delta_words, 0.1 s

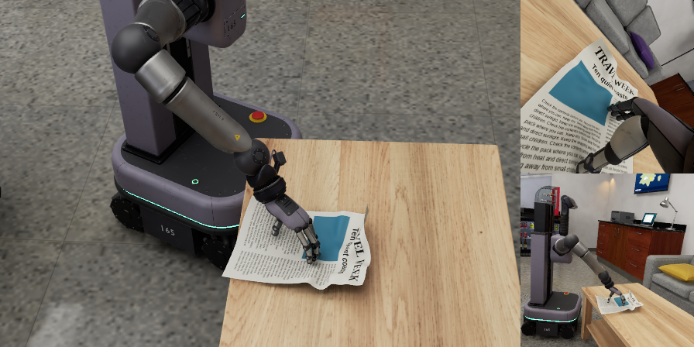R 12 1248 1182, -3 100 -6, 78 -1 -62, 81, tips 12 -11 103, 17 89 104, 3 89 105, -11 90 103. Camera 1699, -3 67 74, 100 5 0

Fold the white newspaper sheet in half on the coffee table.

R down 9 tipaway 0t500500500i500500500m500500500r500500500
